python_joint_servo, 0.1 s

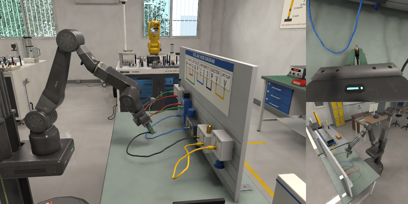R joints 7 34 87 24 33 -43, 623 -80 92, 48 17 -86, 32 -95 -1, 12. Torso joints 394. Base. Camera 540 -1083 570, 9 95 -31, 100 -9 0
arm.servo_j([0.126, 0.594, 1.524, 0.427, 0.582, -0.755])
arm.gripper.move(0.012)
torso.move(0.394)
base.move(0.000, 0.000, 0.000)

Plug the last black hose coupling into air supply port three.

arm.servo_j([0.087, 0.673, 1.427, 0.183, 0.546, -0.316])
arm.gripper.move(0.000)
